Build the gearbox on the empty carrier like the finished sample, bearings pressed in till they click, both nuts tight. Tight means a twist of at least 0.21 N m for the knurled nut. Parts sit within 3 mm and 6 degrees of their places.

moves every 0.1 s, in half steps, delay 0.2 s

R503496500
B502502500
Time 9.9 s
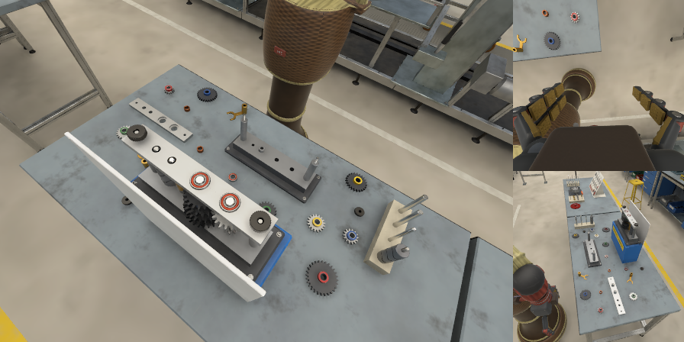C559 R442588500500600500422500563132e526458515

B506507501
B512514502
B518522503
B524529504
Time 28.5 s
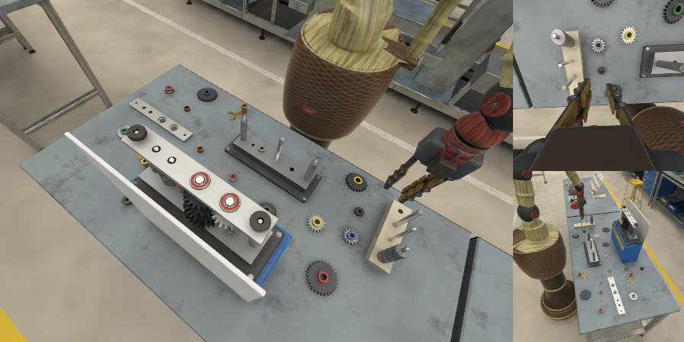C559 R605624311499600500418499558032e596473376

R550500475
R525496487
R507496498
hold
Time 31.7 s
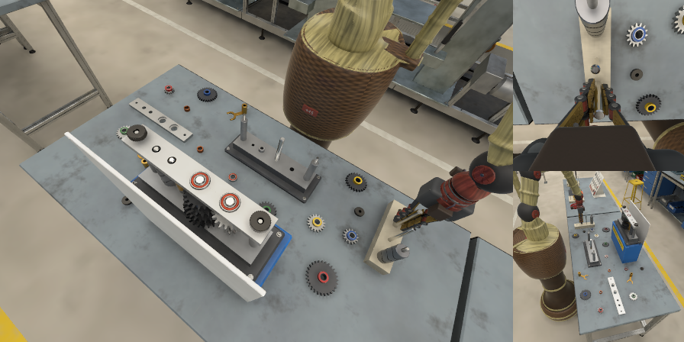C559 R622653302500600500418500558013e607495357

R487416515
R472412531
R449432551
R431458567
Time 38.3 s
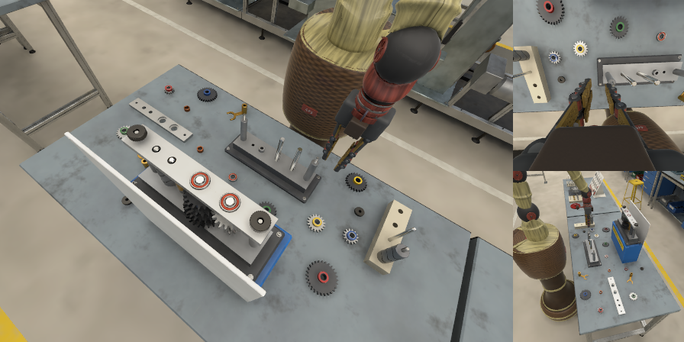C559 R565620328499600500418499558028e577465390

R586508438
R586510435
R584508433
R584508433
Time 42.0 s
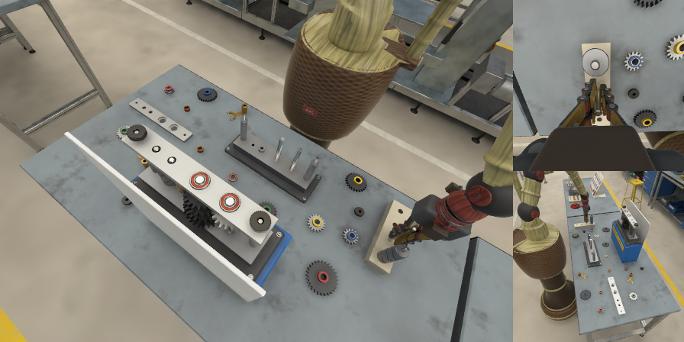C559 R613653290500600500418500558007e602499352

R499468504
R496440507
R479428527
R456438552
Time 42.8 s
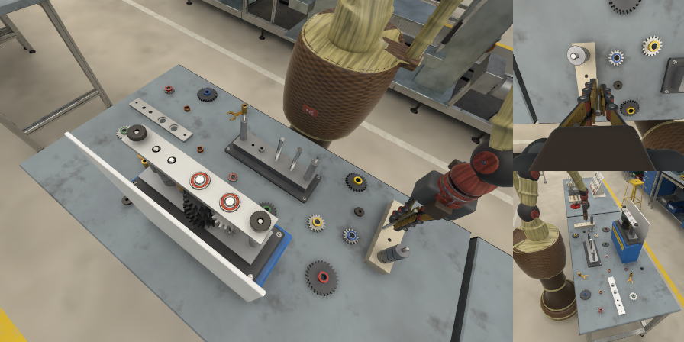C559 R605639299500600499418500558006e597485363

R427494587
R425494589
R425492589
R425494592
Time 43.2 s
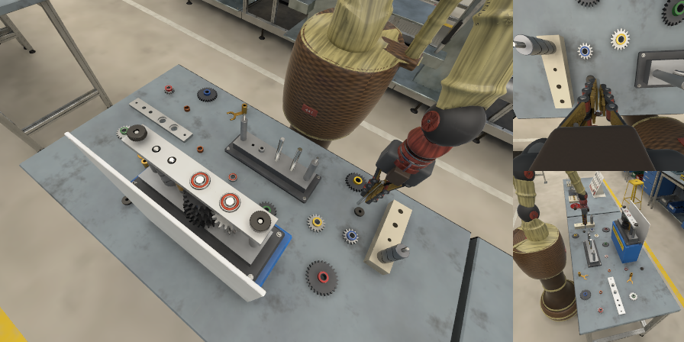C559 R590638317500600500418500558006e588478372

R425494589
R425494589
R424494587
R424494587
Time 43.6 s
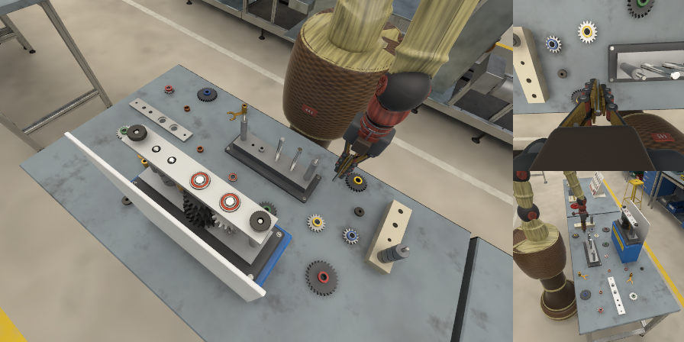C559 R574637335500600499418501558006e579473381

R421494585
R416494578
R407494570
R403494560
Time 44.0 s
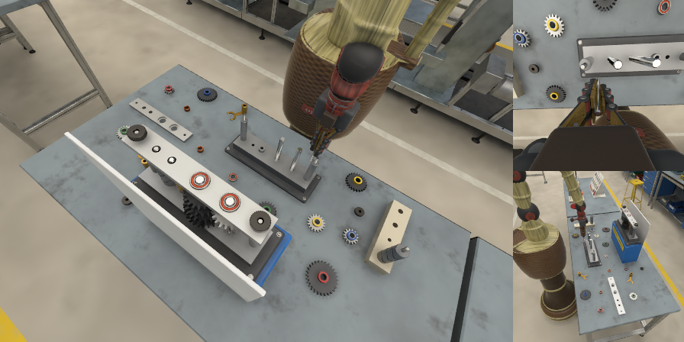C559 R557636353501600499418501558006e570470390

R399494549
R400494536
R418494523
R438496512
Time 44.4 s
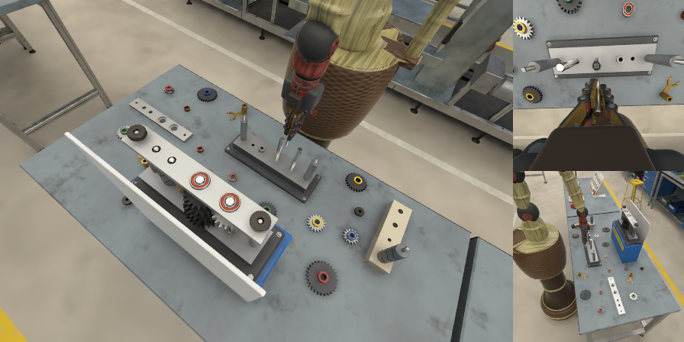C559 R537636365501600499418501558006e559469397

R468496506
hold
hold
hold
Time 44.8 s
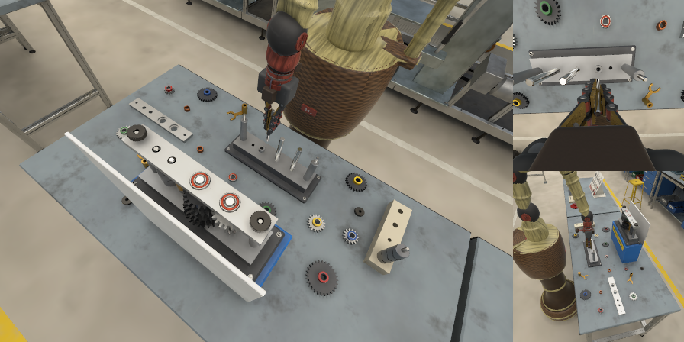C559 R524635368500600500418500558006e552470399

hold
hold
R497498500
hold
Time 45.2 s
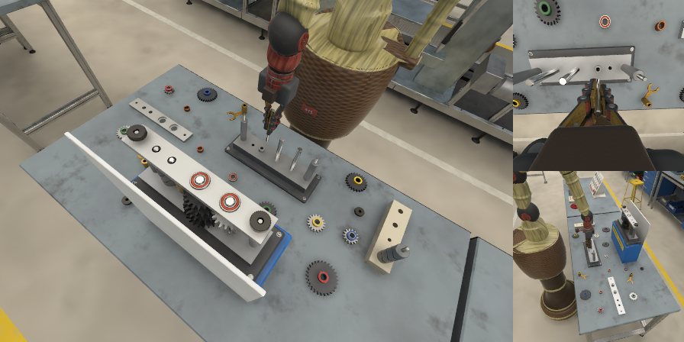C559 R524635368499600500418499558006e552470399

R501498501
hold
hold
hold
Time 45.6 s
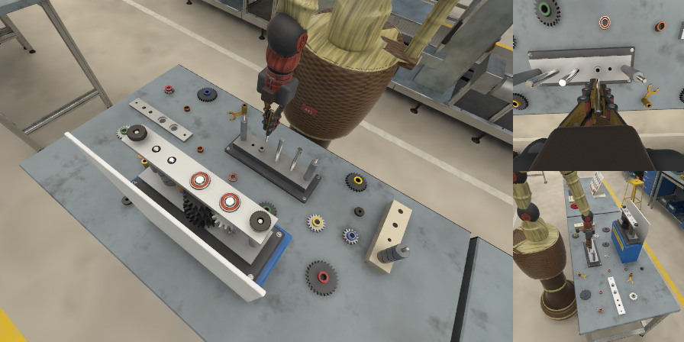C559 R524636368500600500418500558006e552470399

R488498489
R480502477
R480504477
R487506485
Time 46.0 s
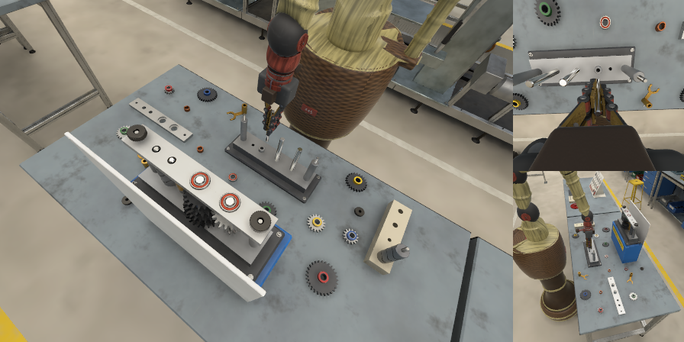C559 R523636367499600500418499558006e552471398

R493506493
R499506499
R500506503
R500506503
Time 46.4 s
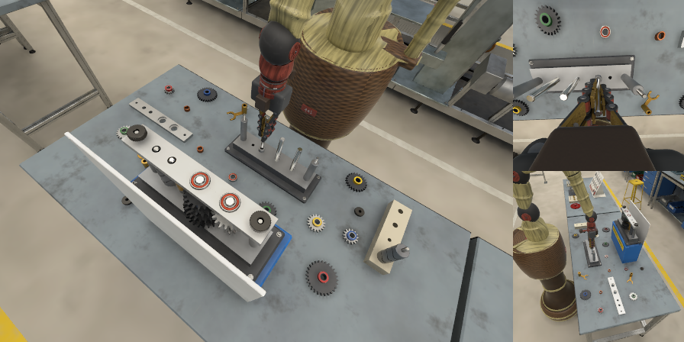C559 R520638363500600500418500558006e549473395

R500506503
R500506503
hold
hold
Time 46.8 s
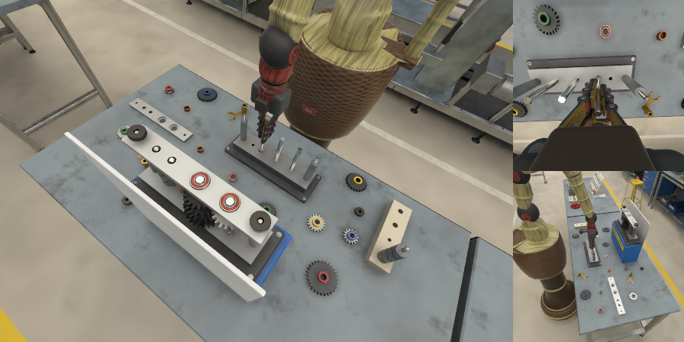C559 R520640363500600500418500558006e548475394

hold
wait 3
R501496501
hold
hold
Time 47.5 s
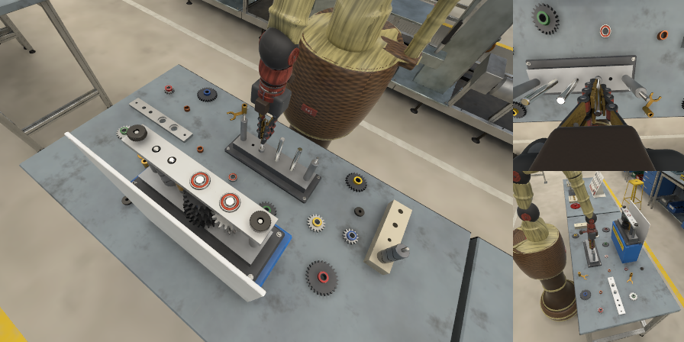C559 R520640363500600500418500558006e548475394

R500512503
R500526503499500499500
R500534503
R501530501
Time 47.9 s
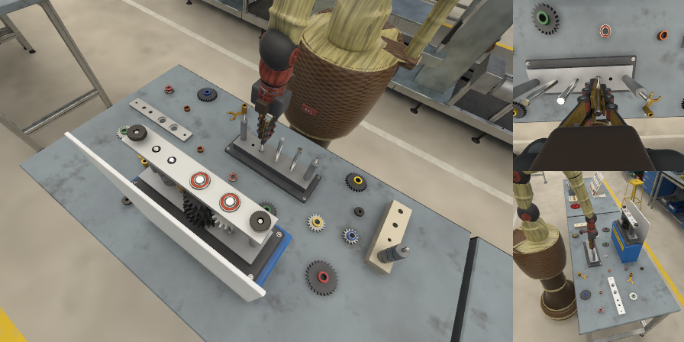C559 R520641363499600500418499558006e547476393

R503524503
R503516503
R503508503
hold
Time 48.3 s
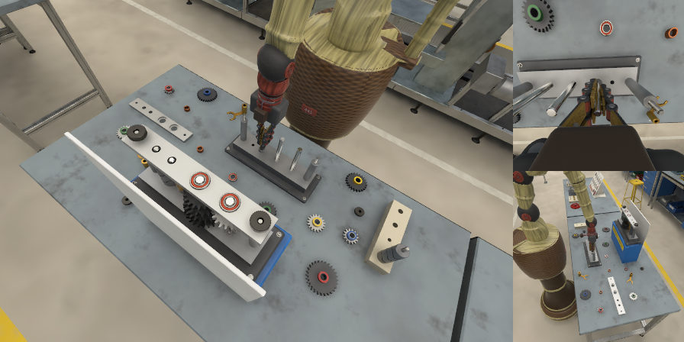C559 R520648363500600500418500558006e544481390

hold
hold
R501498501500500500516
hold
hold
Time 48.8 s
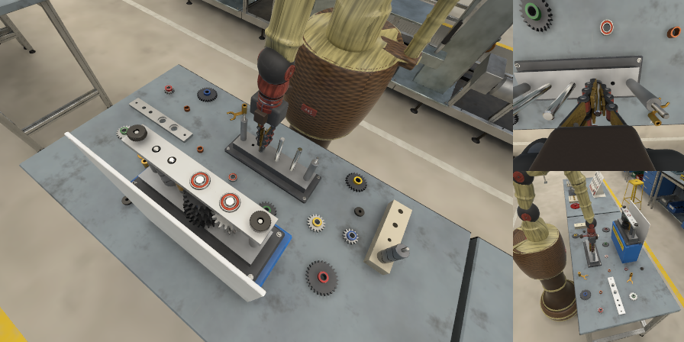C559 R520650363500600500418500558006e543482389

hold
hold
R500496503
hold
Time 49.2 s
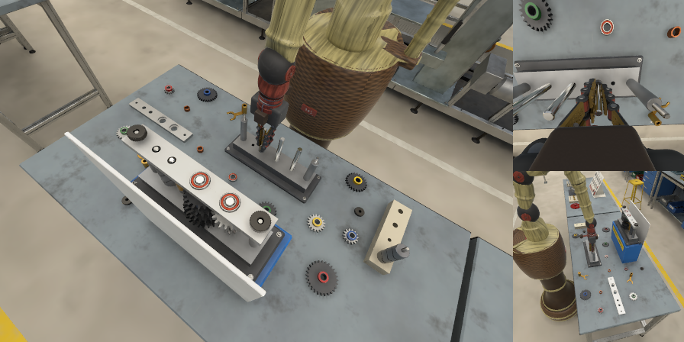C559 R520650363499600500418500558014e543482389

hold
hold
hold
hold
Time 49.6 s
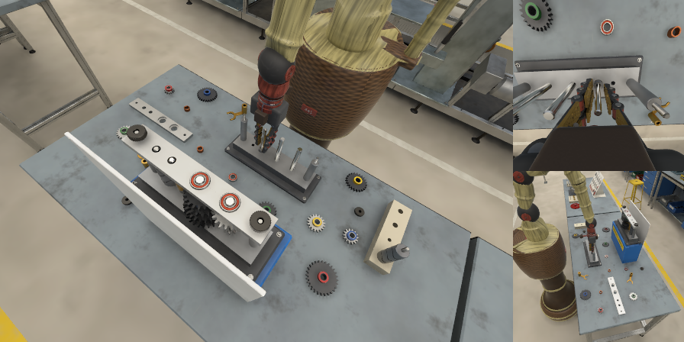C559 R520650363500600500418500558022e543482389

R500468503
R500438503
R499408501
R499396507501500499522
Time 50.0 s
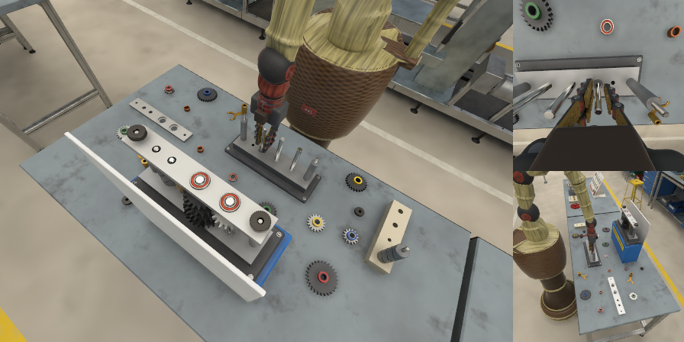C559 R520648363500600500418500558022e544480390

R482396516501506499500
R461416532501514499500
R436452553501518499500
R417482568501520499500
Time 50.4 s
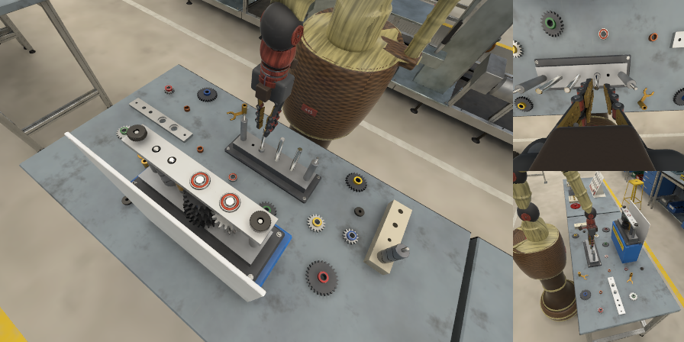C559 R519628364499600500419500559022e554467402

R410504575500520500500
R410512578501520501500
R413514578501520501500
R413514578501518501500
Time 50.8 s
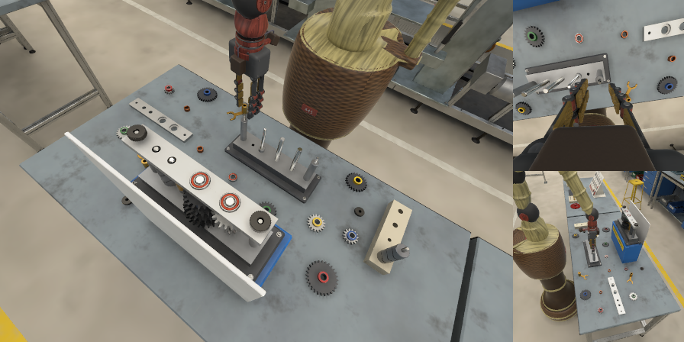C559 R503622376501600499428501569044e549465410

R415514577501518501500
R415516577503518503500
R413516575503518503500
R413516575503518503500
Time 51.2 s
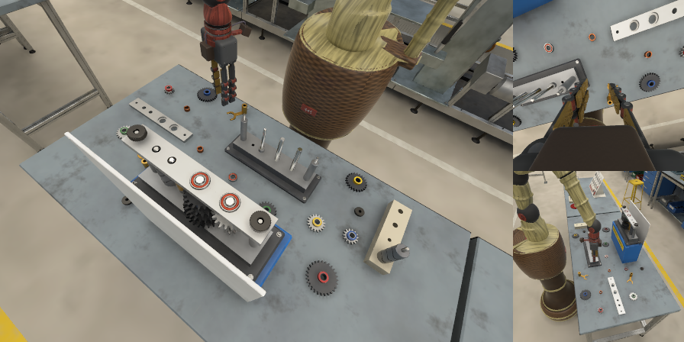C559 R484626392501600499438502578044e537469416

R413516575501518501500
R415516577501518501500
R415516577503518503500
R416514575502518504500
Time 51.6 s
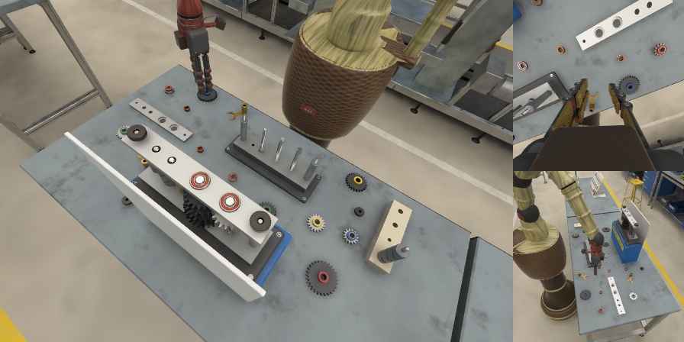C559 R465630407501600499449501586044e525475423

R415516574500518503500
R416520575501518501500
R417528574503520503500
R421540569503520503500
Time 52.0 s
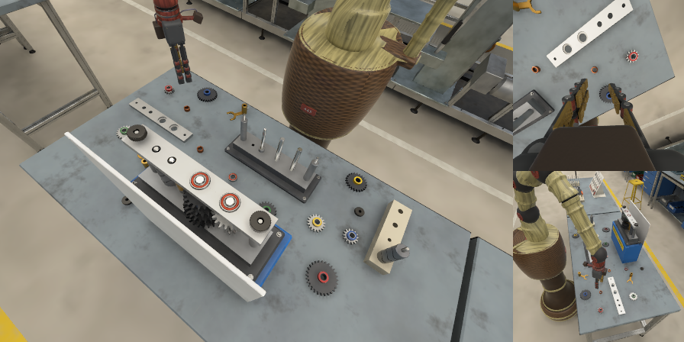C559 R447633423501600499460501592044e513483431

R434558559501520501500
R447570547500522503500
R470566530500518503500
R488550513502512504500
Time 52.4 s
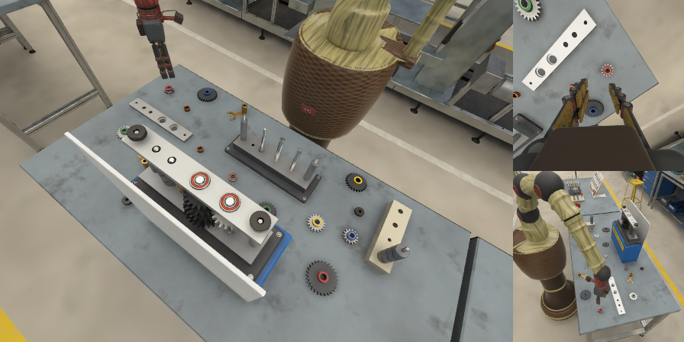C559 R430642437501600500474501597044e501496438

R500526503
hold
hold
R501498501500500500500
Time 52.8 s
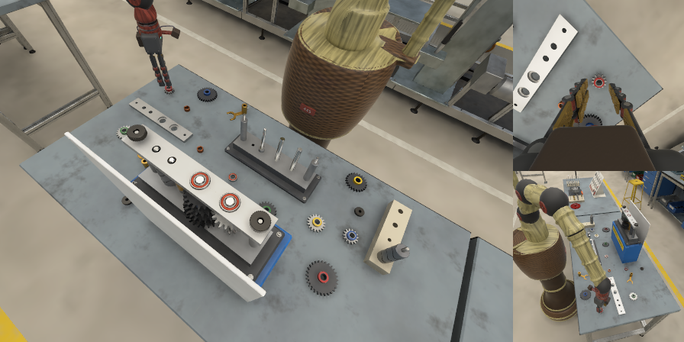C559 R425654441500600500483500599044e495506440

hold
hold
hold
hold
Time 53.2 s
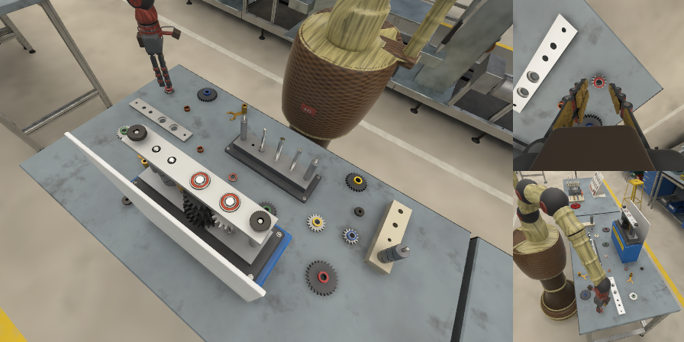C559 R425654441500600500483500599044e495506440

R506494500
R507494498
hold
hold
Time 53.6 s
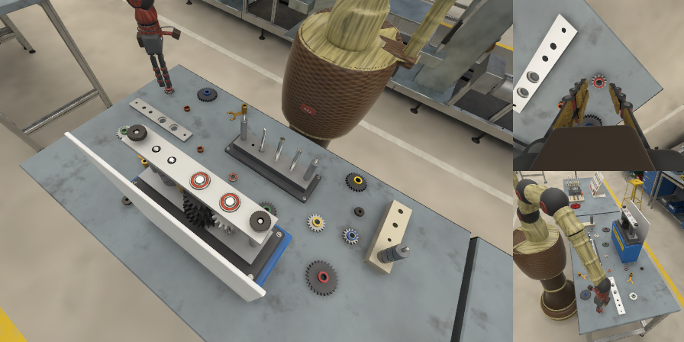C559 R425654441500600500483500599044e495506440

hold
R501520501
R502542504
R503548503
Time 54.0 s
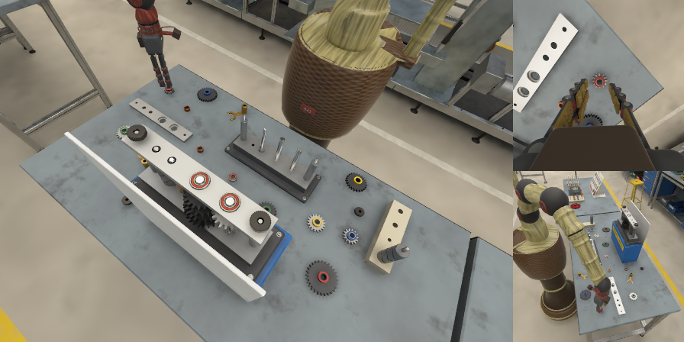C559 R426654440500600500483500599044e495505440

R500532503
R504514501
hold
hold
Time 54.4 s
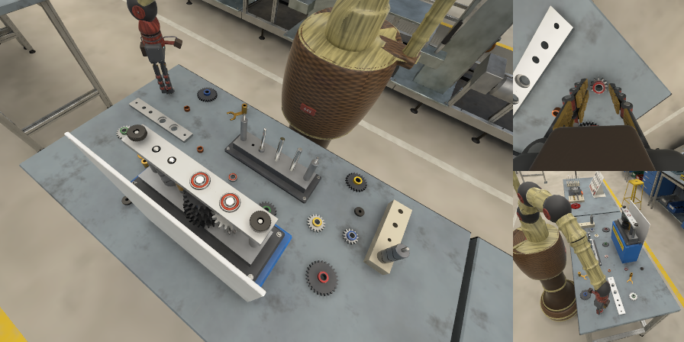C559 R425663441501600500483500599044e492512440

R503496500500500500460
R503498500500500500460
R503498500500500500460
hold
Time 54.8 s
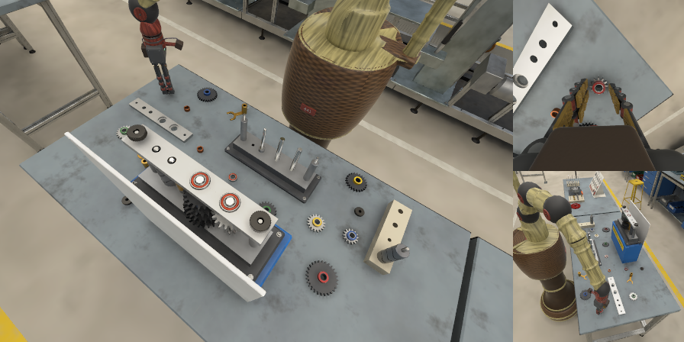C559 R426663441500600500483500599044e492512440

R503496500500500500460
hold
hold
hold
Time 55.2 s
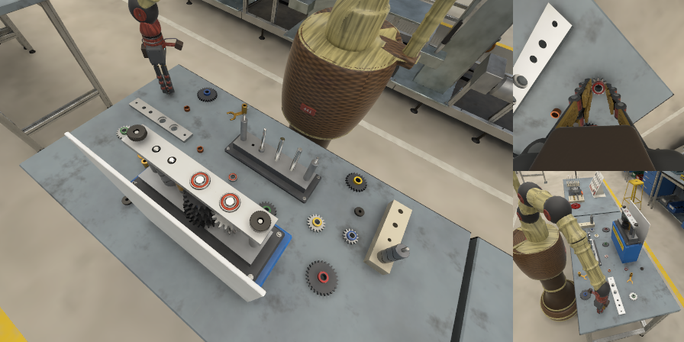C559 R425663441500600500483500599026e492513440

hold
hold
hold
hold
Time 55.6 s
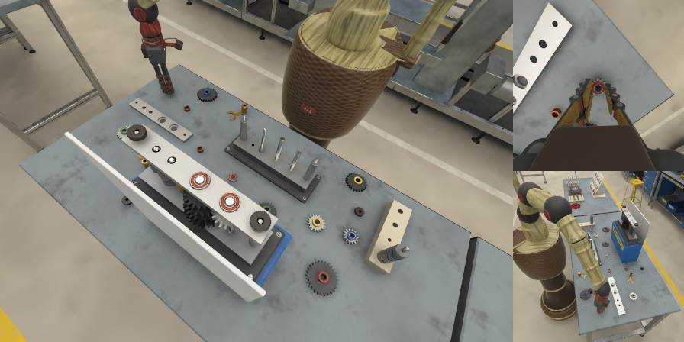C559 R425664441501600500483500599025e492513440

R506470500499502501500
R512444495499506501500
R533426479501510501500
R560428460501514499500
R577438448500516500500
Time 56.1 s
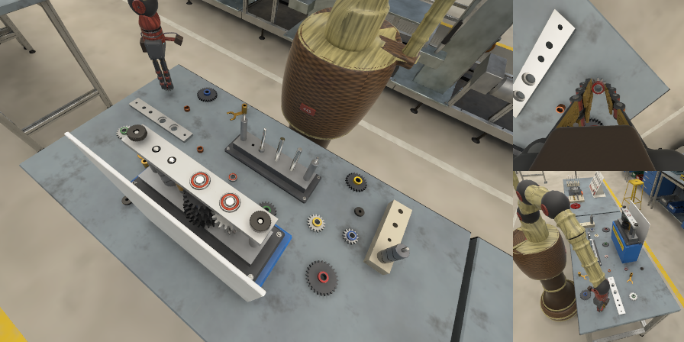C559 R427657440499600499486500599025e494508440

R584450443499516499500
R585462442500516497500
R585466442500516497500
R588470442499514499500
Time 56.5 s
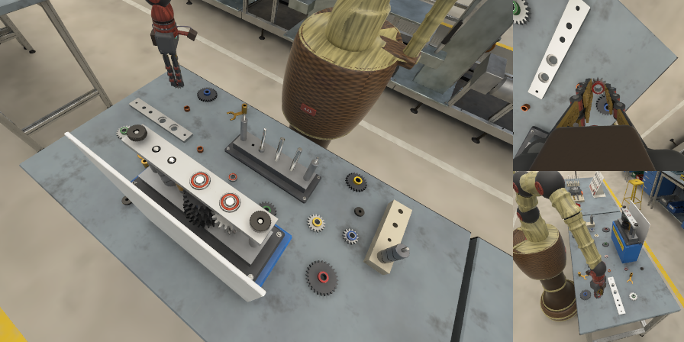C559 R443645429499600500497500600025e505493434

R591470442499514499500
R592468440499514499500
R589468440499514499500
R589470440500514497500
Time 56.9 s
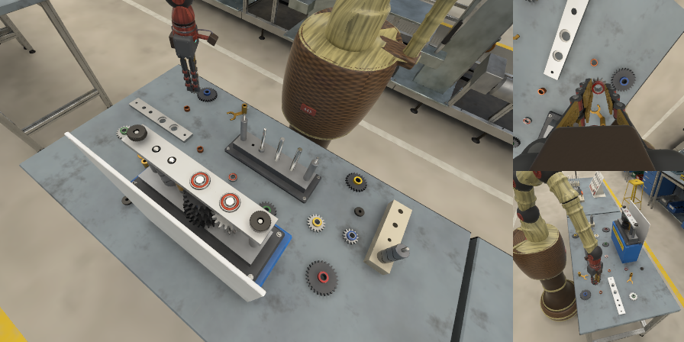C559 R461639416499600500508500600025e516483427

R588470439500516497500
R588470439499516499500
R589470440497514497500
R591470442497514497500
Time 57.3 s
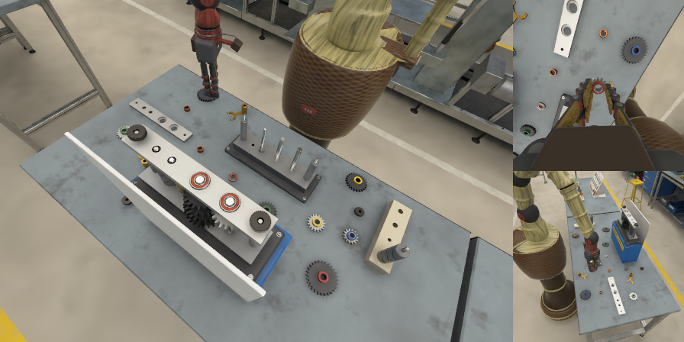C559 R480633404499600501519499598025e529475420

R589468440499514499500
R588468439499514499500
R588470439499514499500
R588470439499516499500
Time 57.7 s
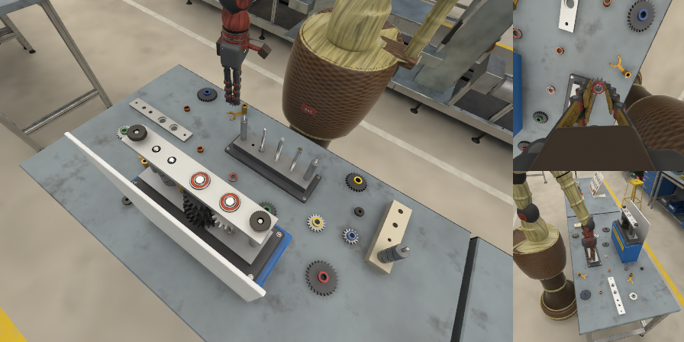C559 R498627391499600501529500596025e542468415

R588470439497516497500
R588470439498514496500
R589470440498514496500
R588472439499514499500
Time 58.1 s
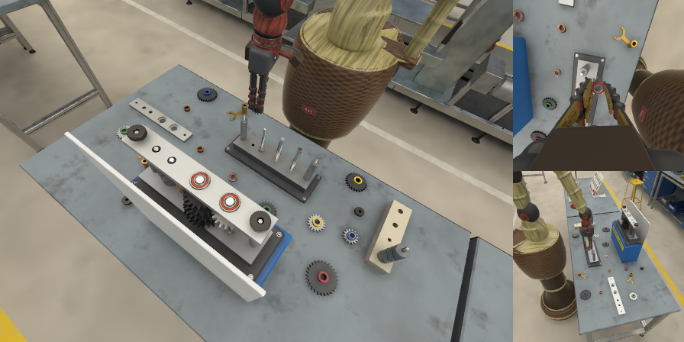C559 R517622378499600500540500592025e556463412

R588474439497516497500
R586482440497516497500
R579494445498516496500
R557510460498514496500
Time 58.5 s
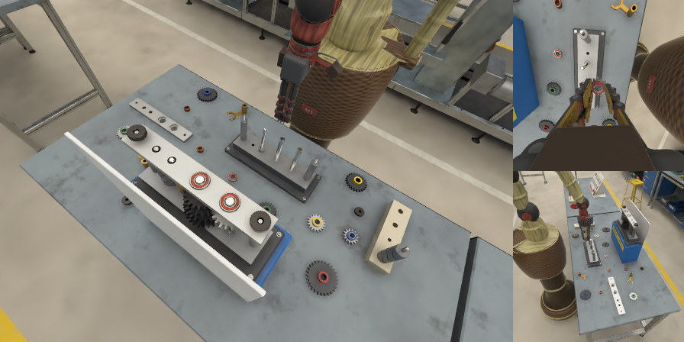C559 R536617365498600500550500587025e567459411

R533520476497512497500
R514516491
R503504500499502499500
hold
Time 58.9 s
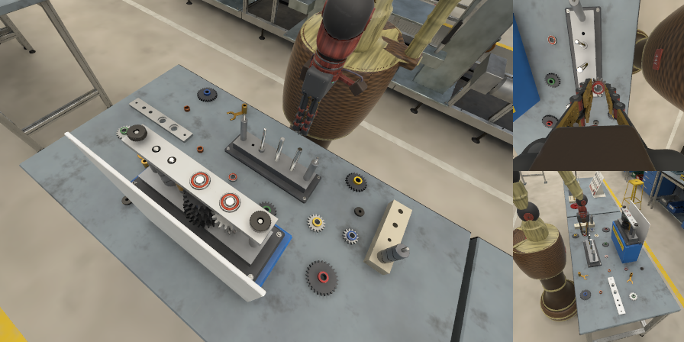C559 R547620358499600500557500582025e571460406

hold
hold
hold
R496498502
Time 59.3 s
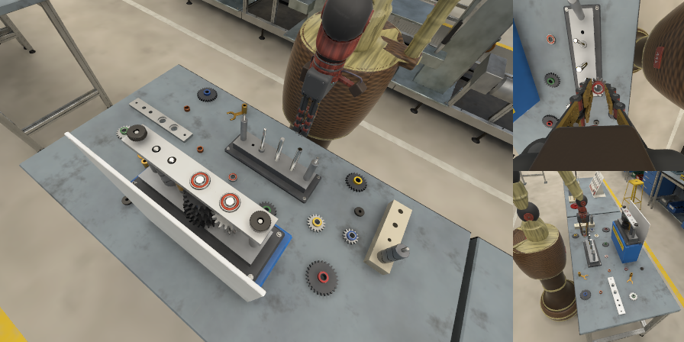C559 R547620358500600500558500582025e571461405

R494498503
hold
hold
hold
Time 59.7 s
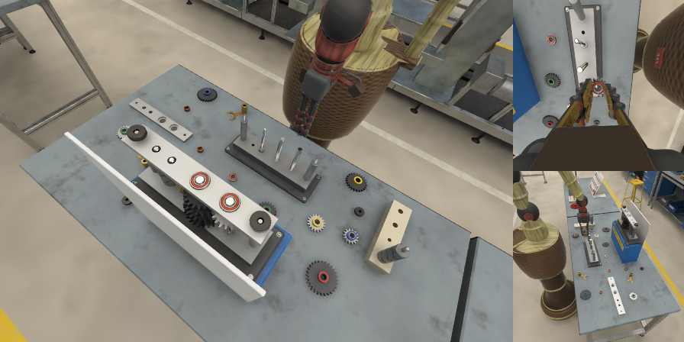C559 R546620357500600500558500582025e570461405

R499500480
R496502456
R496506445
R496506448
R497510468
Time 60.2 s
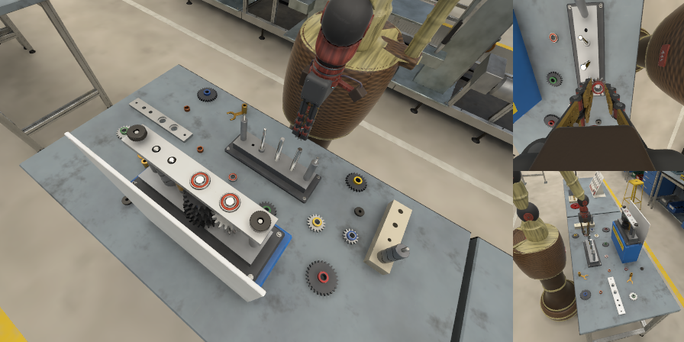C559 R546621353500600500558500582025e570462401

R498512490
R500512503
R500508506
R500508503
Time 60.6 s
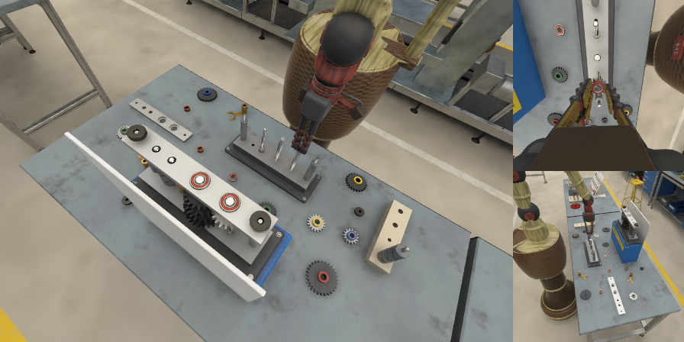C559 R545624345500600500558500582025e568465395

R499510501
hold
R500500503
hold
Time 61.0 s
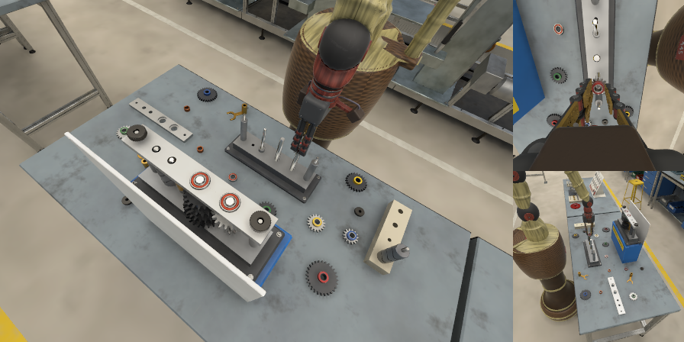C559 R545626345500600500558500582025e567467393

hold
hold
hold
R499496504
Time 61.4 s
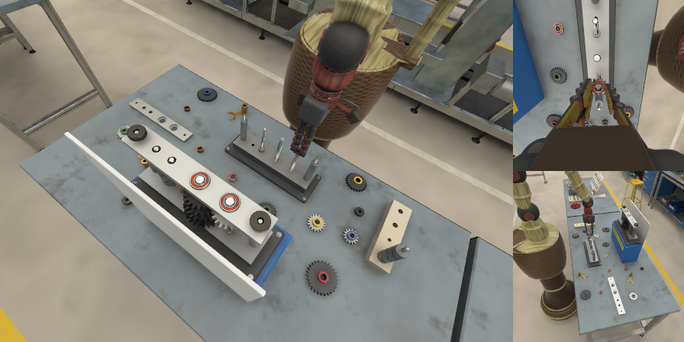C559 R545627345500600500558500582025e567467393

hold
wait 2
R502516504
R500538503
R499556504
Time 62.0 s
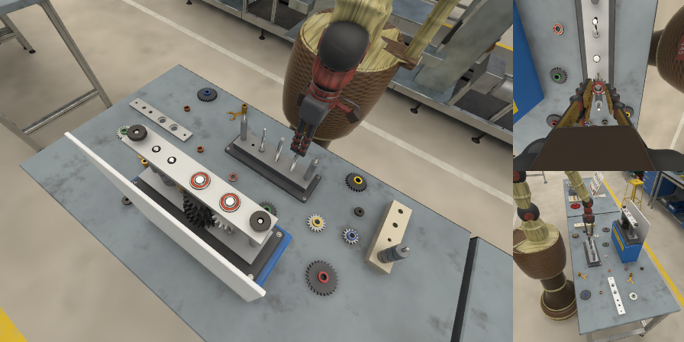C559 R545627345500600500558500582025e567467393

R499558501
R499560504
R499558504
R500552506
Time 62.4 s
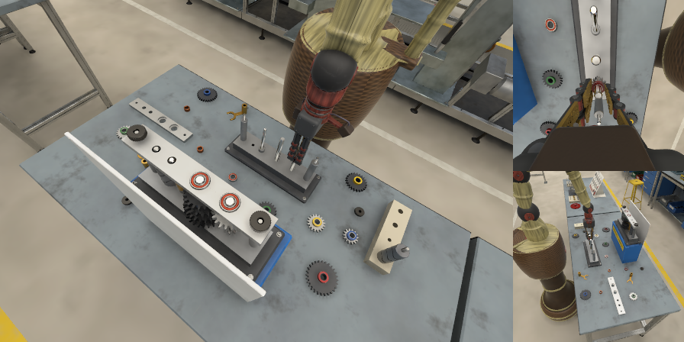C559 R545639345500600501558499582025e563473385

R502542504
R500528503
R499516504
R499506504
